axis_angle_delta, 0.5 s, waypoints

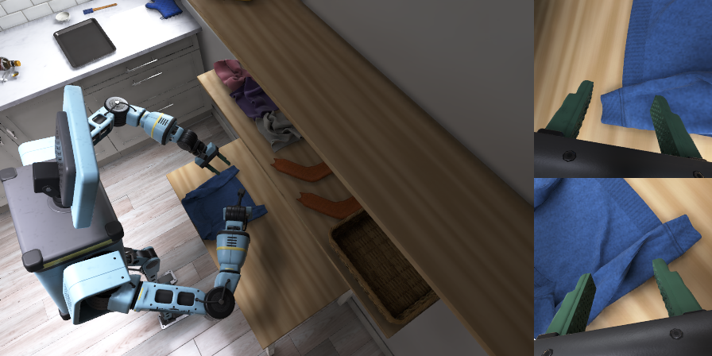R 532 -117 910, 23 41 -88, 87 -49 0, 60. L 581 131 881, 44 -56 -71, -84 3 -54, 60. Base. Camera 322 -699 2236, 26 43 -87, 85 -53 -1

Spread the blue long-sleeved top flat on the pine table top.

right position: 0.0 0.0 0.0
left position: -2.1 -0.7 -0.1; rotation: -0.26 0.87 0.43 24.1
base: 0.0 0.0 0.0
